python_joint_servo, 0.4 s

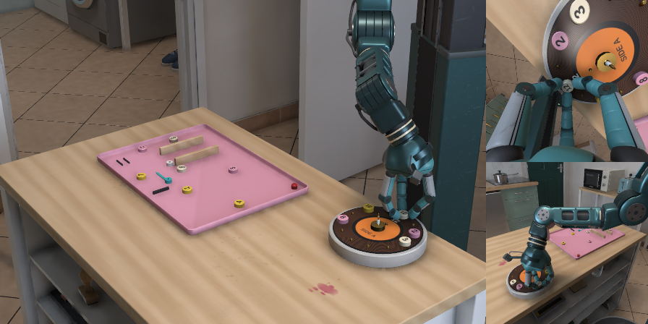R joints -74 17 72 38 -73 108, 136 424 46, 0 1 -100, 76 -65 -1, 18, tips 0 -17 152, 16 9 152, -14 8 152. Torso joints 800. Base. Camera 684 1746 860, -15 -88 -45, -98 18 -2
arm.servo_j([-1.285, 0.292, 1.256, 0.661, -1.281, 1.887])
arm.gripper.move(0.018)
arm.move_thumb(0.000, -0.017, 0.152)
arm.move_index(0.016, 0.009, 0.152)
arm.move_middle(-0.014, 0.008, 0.152)
torso.move(0.800)
base.move(0.000, 0.000, 0.000)

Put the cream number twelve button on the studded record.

arm.servo_j([-1.285, 0.290, 1.266, 0.660, -1.288, 1.893])
arm.gripper.move(0.020)
arm.move_thumb(0.000, -0.018, 0.152)
arm.move_index(0.017, 0.010, 0.152)
arm.move_middle(-0.016, 0.009, 0.152)
